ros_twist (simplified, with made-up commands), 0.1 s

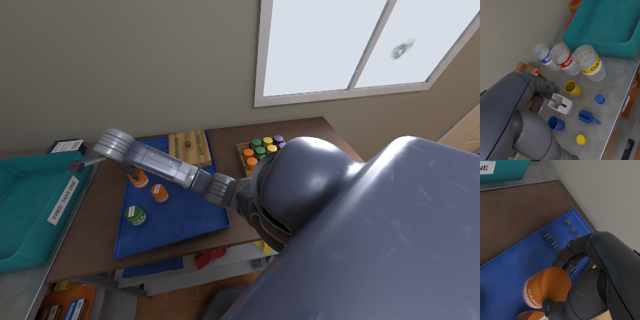R 621 -178 167, 0 1 -100, 94 -33 0, 41, tips 15 18 124, 24 74 126, 6 75 125, -10 41 58, -22 40 53. L 429 357 346, 0 0 -100, -99 -15 0, 96, tips 15 12 123, 21 -106 124, 4 -106 125, -13 -107 122, -28 -104 102. Base. Head -56 47. Camera 79 -64 663, 38 -56 -73, -83 -56 0

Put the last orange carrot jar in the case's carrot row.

right_twist: {linear: {x: -0.102, y: -0.221, z: 0.015}, angular: {x: 0.00, y: -0.01, z: 0.19}}
right_gripper: {position: 0.026}
right_thumb: {thumb_x: 0.000, thumb_y: 0.000, thumb_z: 0.000}
right_index: {index_x: 0.000, index_y: 0.000, index_z: 0.000}
right_middle: {middle_x: 0.000, middle_y: 0.000, middle_z: 0.000}
right_ring: {ring_x: 0.000, ring_y: 0.000, ring_z: 0.000}
right_little: {little_x: -0.002, little_y: 0.004, little_z: -0.009}
left_twist: {linear: {x: -0.002, y: -0.005, z: 0.002}, angular: {x: 0.00, y: 0.00, z: 0.00}}
left_gripper: {position: 0.096}
left_thumb: {thumb_x: 0.000, thumb_y: 0.000, thumb_z: 0.000}
left_index: {index_x: 0.000, index_y: 0.000, index_z: 0.000}
left_middle: {middle_x: 0.000, middle_y: 0.000, middle_z: 0.000}
left_ring: {ring_x: 0.000, ring_y: 0.000, ring_z: 0.000}
left_little: {little_x: 0.000, little_y: 0.000, little_z: 0.000}
cmd_vel: {linear: {x: 0.000, y: 0.000}, angular: {z: 0.00}}
head: {pan: 0.00, tilt: 0.00}
